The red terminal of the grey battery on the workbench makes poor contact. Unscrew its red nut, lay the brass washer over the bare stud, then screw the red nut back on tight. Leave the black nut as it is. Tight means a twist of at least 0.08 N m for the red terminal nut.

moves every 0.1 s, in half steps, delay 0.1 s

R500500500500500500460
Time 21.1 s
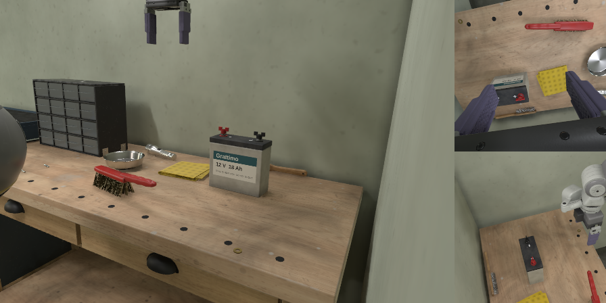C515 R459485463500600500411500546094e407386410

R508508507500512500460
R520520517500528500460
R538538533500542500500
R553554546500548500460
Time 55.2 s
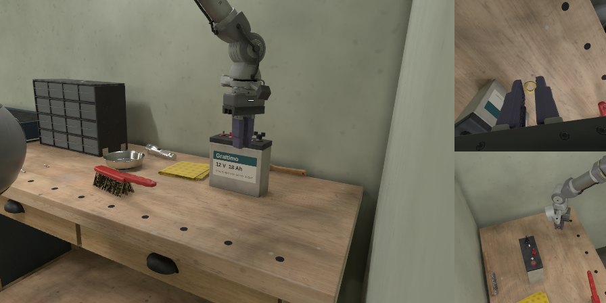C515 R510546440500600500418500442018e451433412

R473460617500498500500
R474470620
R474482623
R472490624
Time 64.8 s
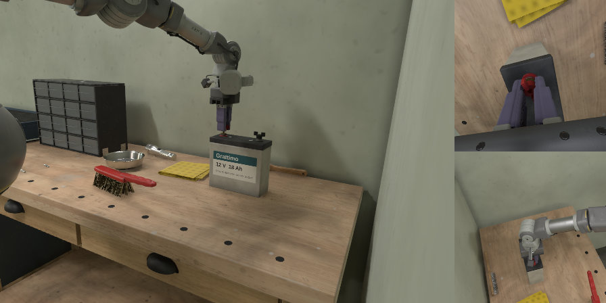C515 R498546496500600500556500583016e437464442

R501494498500502500500
hold
hold
R501494498500500500518
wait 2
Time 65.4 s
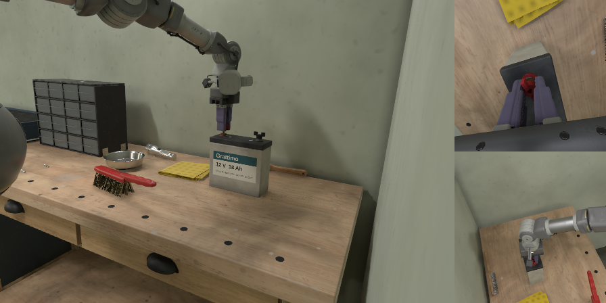C515 R498546496499600500558500582016e437464442

hold
R498496499
R497490497
R497484492500498500500
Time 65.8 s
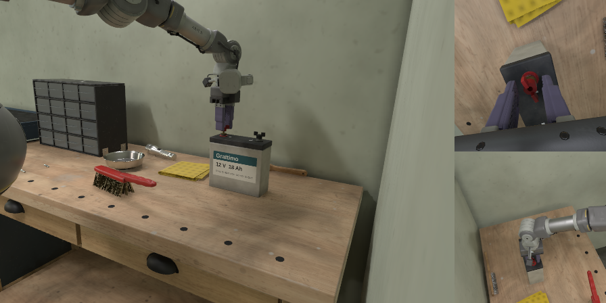C515 R498546495500600500558500582034e437464442

R508486478500490500500e496472502
R524492466498478499500e505484491
R527498457498472499500
R514498459500468500500
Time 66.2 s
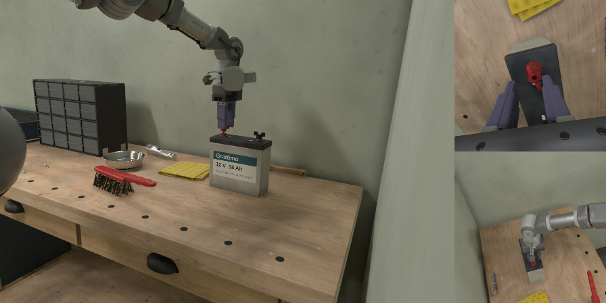C515 R500544491500600500551500586034e436459442

R492498467500470500500
R471498475500470500500
R455498491500474500500
R448498503500478500500
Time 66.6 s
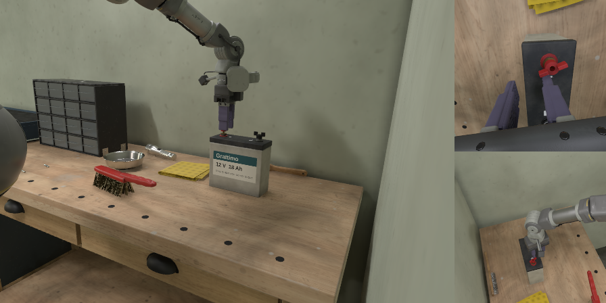C515 R499544486500600501533500594035e436451441

R450498518
R457498529
R474500536
R493500539
